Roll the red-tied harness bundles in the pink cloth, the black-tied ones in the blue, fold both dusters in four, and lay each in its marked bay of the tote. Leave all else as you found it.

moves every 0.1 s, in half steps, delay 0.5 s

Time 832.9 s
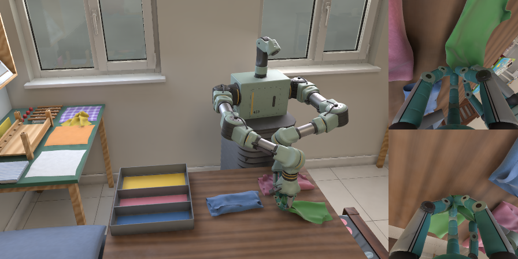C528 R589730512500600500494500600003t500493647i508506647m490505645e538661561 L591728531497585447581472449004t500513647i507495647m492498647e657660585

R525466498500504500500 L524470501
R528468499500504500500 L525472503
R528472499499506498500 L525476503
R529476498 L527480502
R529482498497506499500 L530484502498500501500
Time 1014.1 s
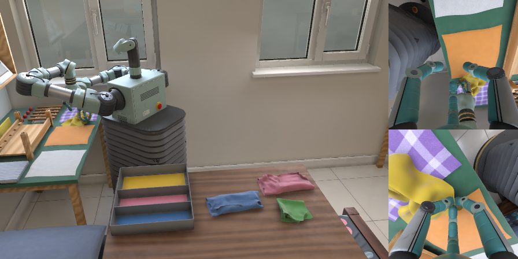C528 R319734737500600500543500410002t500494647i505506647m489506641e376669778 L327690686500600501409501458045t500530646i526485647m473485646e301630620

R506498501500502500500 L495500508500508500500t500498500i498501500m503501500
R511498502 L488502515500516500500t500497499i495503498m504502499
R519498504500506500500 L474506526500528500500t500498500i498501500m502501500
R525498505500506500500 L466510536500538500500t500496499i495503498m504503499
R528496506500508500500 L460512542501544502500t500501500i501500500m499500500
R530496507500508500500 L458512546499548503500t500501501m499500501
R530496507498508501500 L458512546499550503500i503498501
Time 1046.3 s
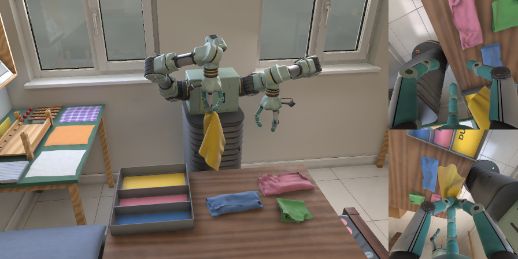C528 R514644569500600500513500599002t500494647i501508646m487503641e454607600 L582673586500600500526500403060t500538646i533480647m467481646e636619632

hold
hold
hold
hold
hold
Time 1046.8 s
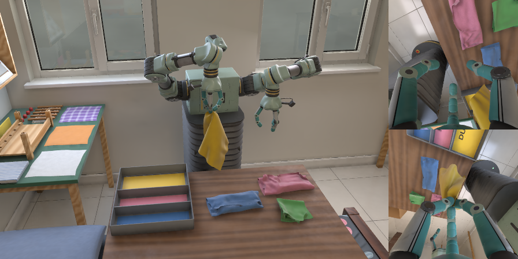C528 R514644569500600500513500599002t500494647i501508646m487503641e454607600 L582673586500600500526500403060t500538646i533480647m467481646e636619632

hold
hold
hold
hold
hold
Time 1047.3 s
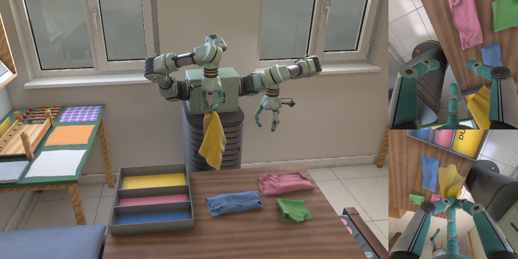C528 R514644569500600500513500599002t500494647i501508646m487503641e454607600 L582673586500600500526500403060t500538646i533480647m467481646e636619632

hold
hold
hold
hold
hold
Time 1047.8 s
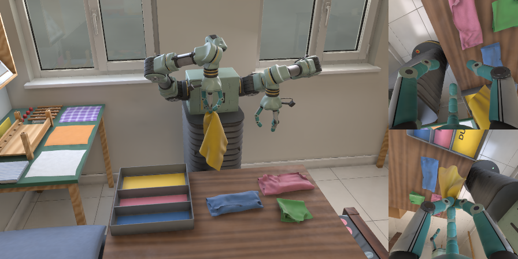C528 R514644569500600500513500599002t500494647i501508646m487503641e454607600 L582673586500600500526500403060t500538646i533480647m467481646e636619632

hold
hold
hold
hold
hold
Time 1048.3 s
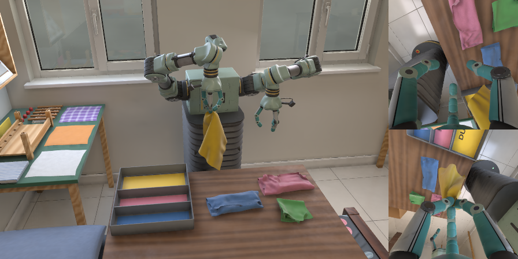C528 R514644569500600500513500599002t500494647i501508646m487503641e454607600 L582673586500600500526500403060t500538646i533480647m467481646e636619632

hold
hold
hold
hold
hold
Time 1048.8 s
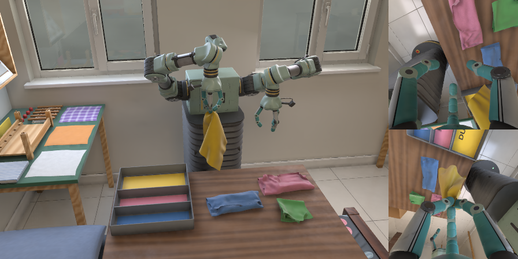C528 R514644569500600500513500599002t500494647i501508646m487503641e454607600 L582673586500600500526500403060t500538646i533480647m467481646e636619632

hold
hold
hold
hold
hold
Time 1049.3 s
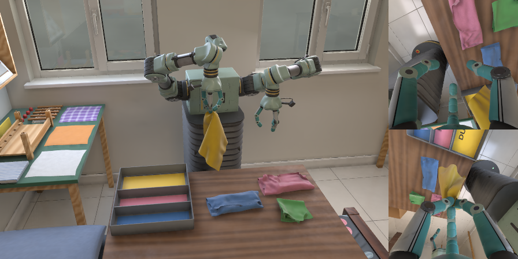C528 R514644569500600500513500599002t500494647i501508646m487503641e454607600 L582673586500600500526500403060t500538646i533480647m467481646e636619632

hold
hold
hold
hold
hold
hold
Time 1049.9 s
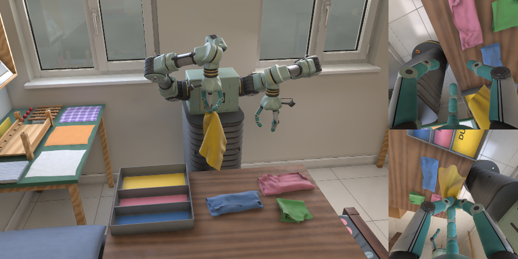C528 R514644569500600500513500599002t500494647i501508646m487503641e454607600 L582673586500600500526500403060t500538646i533480647m467481646e636619632

R499498503500506500500 L496500500499500506500
R498498501500512500500 L494502499498502508500
R498498501500520500500 L492504495496502517500
R500498500500528500500 L488506493495502522500
R500498500500532500500 L487508491496502527500
R500498500500536500500 L485510491495504529500
R500498500500536500500 L485510491496504531500
R498498501500536500500 L485512491496504531500
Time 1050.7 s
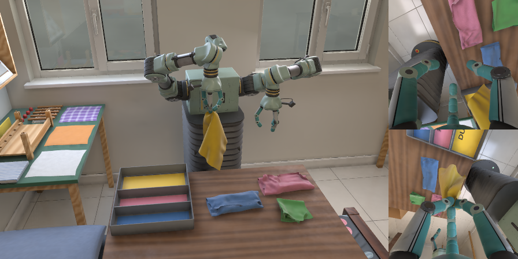C528 R514644569500600500518500598002t500494647i501508646m487503641e455607600 L582674586496600499526500403060t500538646i533480647m467481646e637620632

R498498501500536500500 L483512492496504531500
R498498501500536500500 L485512491495502529500
R498498501500538500500 L484512494495504529500
R498498501500536500500 L484512494495502529500
R497498499500536500500 L484512494494504532500
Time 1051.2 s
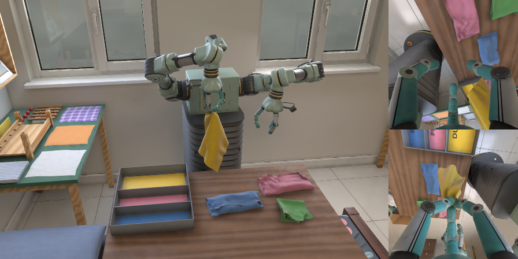C528 R515644569500600500539500592002t500494647i500508646m487503641e455608599 L579676584477597497523502403060t500538646i533480647m467481646e643628633

R499498498500536500500 L483512492494504532500
R499498498500536500500 L483514492493504530500
R500498500500538500500 L481514493495502529500
R498498501500536500500 L481514496495502529500
R497498502499536498500 L481514496495502529500
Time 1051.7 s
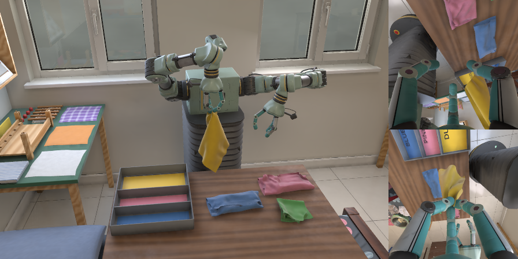C528 R515644569500600500559500581003t500494647i500508646m486502641e455608599 L576678582460592495521503402060t500538646i533480647m467481646e648637635

R496498500499536498500 L481514496493502530500
R497498499500538500500 L481514496492502529500
R497498499500538500500 L482516495492502529500
R498498501500536500500 L482516495494502528500
R498498501500536500500 L480516494495502529500
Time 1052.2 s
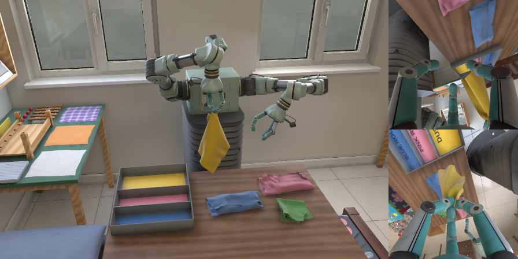C528 R515645568500600500578500563003t500494647i500508646m486502641e456609598 L572681580441580493518504402060t500538646i533480647m467481646e652647637

R498498501500536500500 L480516494495502529500
R497498499500536500500 L478516495493502530500
R497498499500536500500 L478518495492502529500
R498498501500536500500 L479518497492502529500
R498498501500538500500 L479518497494502528500
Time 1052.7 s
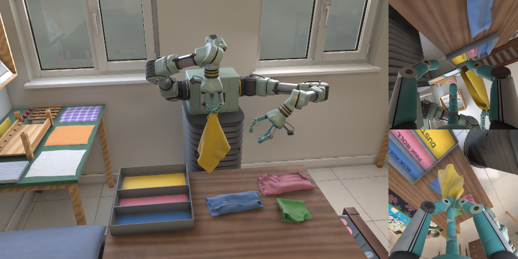C528 R515645568500600500591500542002t500494647i500508646m486502641e456610598 L568684579427567491515503401060t500538646i533480647m467481646e654656639

R498498501500536500500 L479518497494502528500
R497498499500536500500 L479518497494502528500
R496498500500530500500 L481516496495500525500
R497498502499524498500 L485512498496500519500
R497496502499516498500
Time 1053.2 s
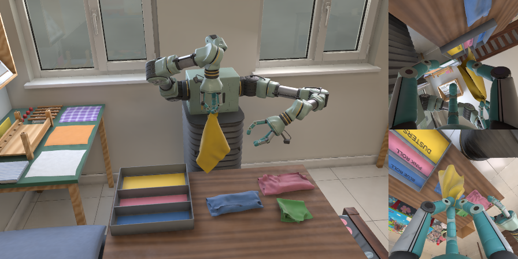C528 R515645567500600500598500521002t500494647i500508646m486502641e456610597 L564687577416553489513501401060t500538646i533480647m467481646e655666640

hold
L495498503499500503500
hold
hold
hold
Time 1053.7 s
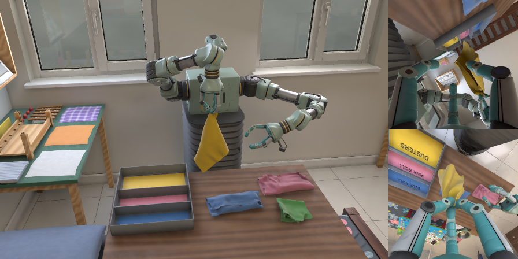C528 R515645567500600500600500499002t500494647i500508646m486502641e456611597 L561691576408537488513500401060t500538646i533480647m467481646e655674641

hold
hold
R495500503
hold
hold
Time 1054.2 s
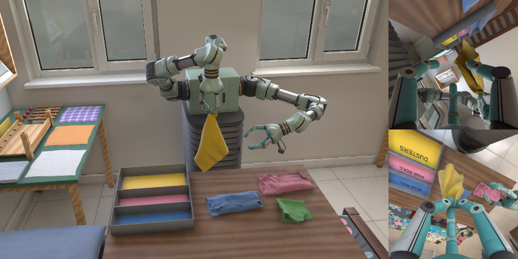C528 R515644567500600500600500497002t500494647i500508646m486502641e456611597 L560691576408536488513500401060t500538646i533480647m467481646e655675641

hold
hold
hold
hold
hold
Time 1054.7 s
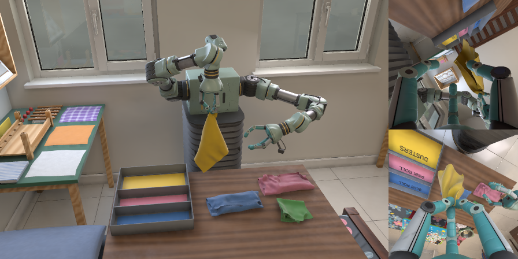C528 R515645567500600500600500497002t500494647i500508646m486502641e456611597 L560691576408536488513500401060t500538646i533480647m467481646e655675641

hold
hold
hold
hold
hold
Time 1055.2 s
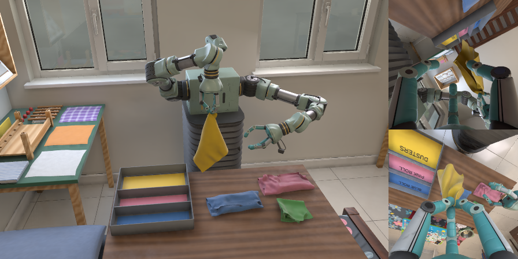C528 R515645567500600500600500497002t500494647i500508646m486502641e456611597 L560691576408536488513500401060t500538646i533480647m467481646e655675641

hold
hold
hold
hold
hold
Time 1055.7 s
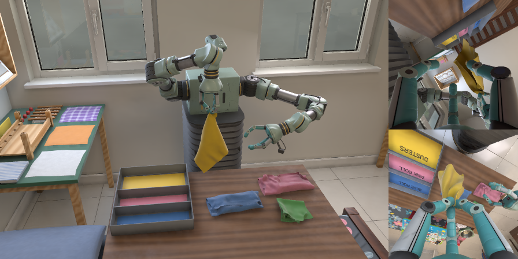C528 R515645567500600500600500497002t500494647i500508646m486502641e456611597 L560691576408536488513500401060t500538646i533480647m467481646e655675641

hold
hold
hold
hold
hold
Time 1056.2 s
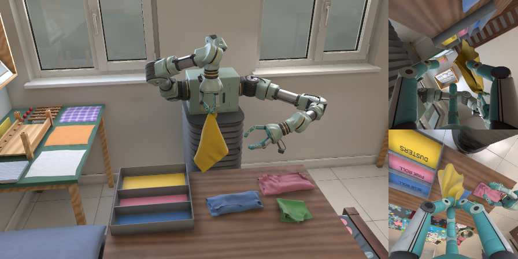C528 R515645567500600500600500497002t500494647i500508646m486502641e456611597 L560691576408536488513500401060t500538646i533480647m467481646e655675641

hold
hold
hold
hold
hold
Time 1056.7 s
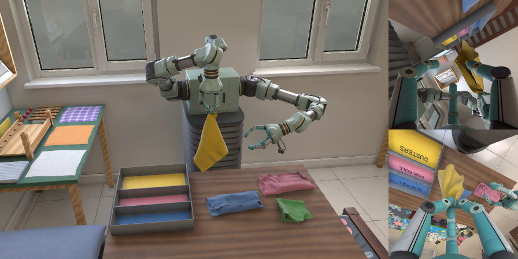C528 R515645567500600500600500497002t500494647i500508646m486502641e456611597 L560691576408536488513500401060t500538646i533480647m467481646e655675641

hold
L487490506500496500500t500496500i496503499m503502500
L474484512500490500500t500495500m504502500
L454476520499480498500t500498500i499501500m501501500
L440472524499472498500t500497499i495503499m505503499e506462501
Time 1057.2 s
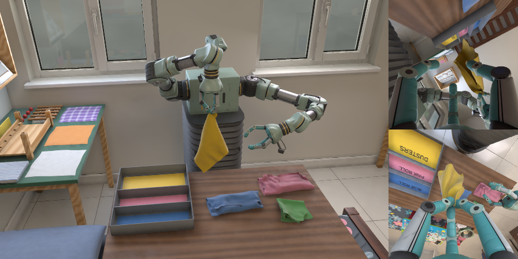C528 R515645567500600500600500497002t500494647i500508646m486502641e456611597 L560691576408536488513500401060t500538646i533480647m467481646e655675641

L428472525499468498500t500499500i498501500m501501500
L423474521500466500500t500496499i496503499m504503499e493426478
L419480514499474503500t500500501i500500501m500500501e481426462
L417486508499482503500t500498499i496502499m504502499
L417492503t500501501i501499501m499499501
L416496499
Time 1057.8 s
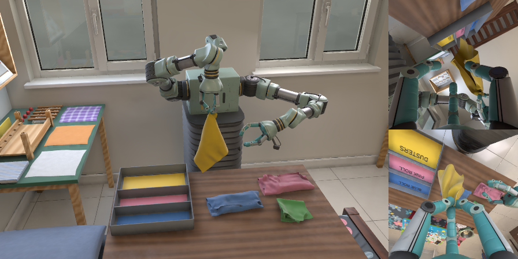C528 R515645567500600500600500497002t500494647i500508646m486502641e456611597 L551687579411537475527499404049t500533646i528484646m472484646e656670642

L425498498
L437500498
L460500500
hold
hold
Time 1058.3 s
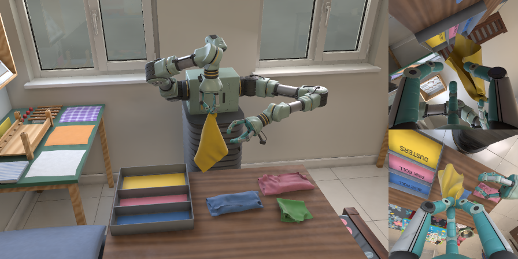C528 R515645567500600500600500497002t500494647i500508646m486502641e456611597 L537685579413536466536499407047t500532646i527484646m473484646e650657633

hold
hold
L497498502
hold
hold
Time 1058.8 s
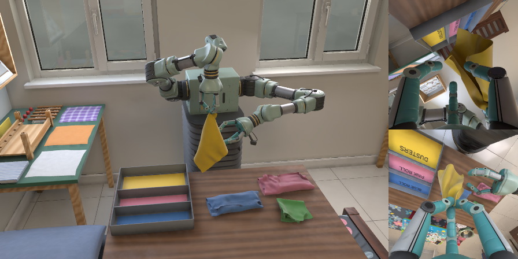C528 R515645567500600500600500497002t500494647i500508646m486502641e456611597 L530686579413536466537500407049t500533647i528484647m472484647e645659626

hold
L494500502
L487502499
L478506495
L470508491
L466510488e472510471
L464510488
L465510489
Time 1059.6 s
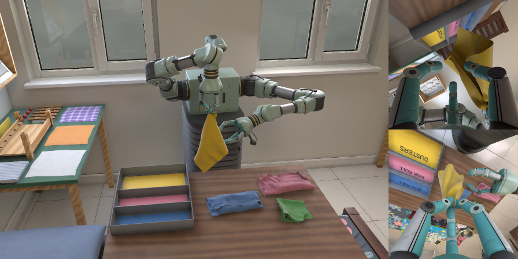C528 R515645567500600500600500497002t500494647i500508646m486502641e456611597 L529686578413536466537500407049t500533647i528484647m472484647e645660626

L465510489
L470508491
L477506493500500500500
L485504498
hold
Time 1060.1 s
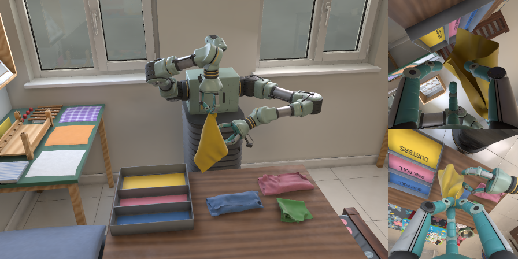C528 R515645567500600500600500497002t500494647i500508646m486502641e456611597 L523688576413536466537500407049t500533647i528484647m472484647e640663621

hold
L498498501
hold
hold
hold
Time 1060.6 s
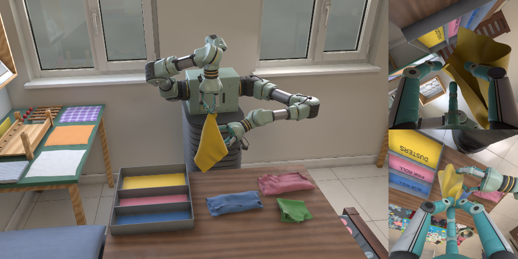C528 R515645567500600500600500497002t500494647i500508646m486502641e456611597 L519690574413536466537500407049t500533647i528484647m472484647e636665618

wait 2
Lt500495500i495503500m504503500
hold
Lt500494500m505503500
Lt500495500i495503500m505502500
Lt500495500i495503500m505502500
Lt500495500m505502500
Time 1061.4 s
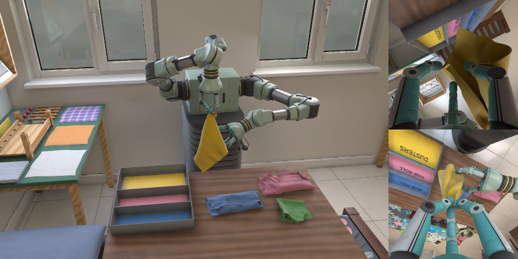C528 R515645567500600500600500497002t500494647i500508646m486502641e456611597 L519690574413536466537500407045t500530647i526485647m473485647e636665618

Lt500495500i495503500m505503500
Lt500495500i495503500m505503500
Lt500495500i495503500m505503500
Lt500495500i495503500m505503500
Lt500495500i495503500m505503500
